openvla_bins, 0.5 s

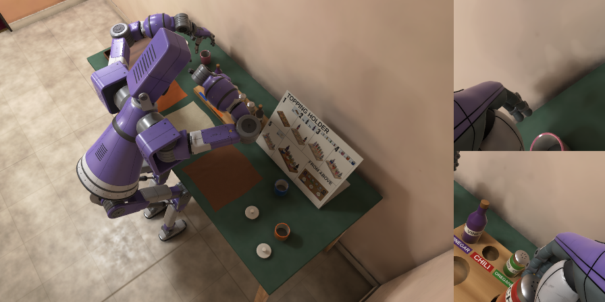R -28 -271 1596, 2 52 85, 73 -59 35, 33, tips 15 22 124, 24 70 125, 6 70 125, -10 43 56. L -117 -548 1824, 1 52 85, -80 52 -31, 85, tips 15 3 124, 24 -97 126, 7 -97 125, -10 -40 66. Base. Camera 1367, -1 -52 -85

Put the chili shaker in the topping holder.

113 94 156 127 129 130 48 128 128 128 128 128 128 128 128 128 128 128 128 128 128 128 128 128 128 227 128 128 128 128 128 128 128 128 128 128 128 128 128 128 128
